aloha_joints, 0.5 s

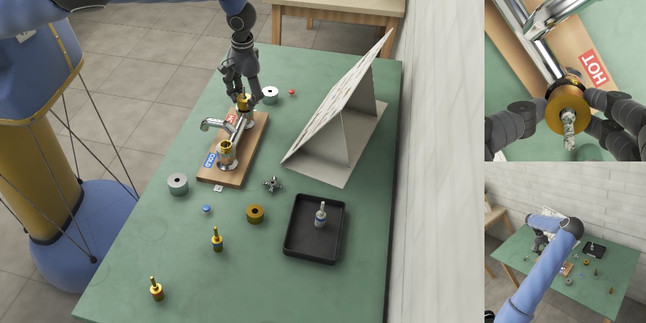R joints 116 16 -119 100 -64 21 33, 761 4 116, 0 1 -100, -76 65 1, 32, tips 0 -27 176, 15 27 178, -15 26 178. Torso joints 649. Base. Camera 977 -978 894, -16 68 -72, 98 20 -3
[2.028, 0.281, -2.083, 1.750, -1.115, 0.361, 0.578, 0.21, 0.000, -0.027, 0.176, 0.015, 0.027, 0.178, -0.015, 0.026, 0.178, 0.649, 0.000, 0.000, 0.000]

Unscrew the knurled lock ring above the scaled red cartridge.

[2.108, 0.227, -2.209, 1.757, -0.980, 0.419, -0.366, 0.11, 0.000, -0.004, 0.167, 0.015, 0.007, 0.171, -0.015, 0.006, 0.171, 0.650, 0.000, 0.000, 0.000]
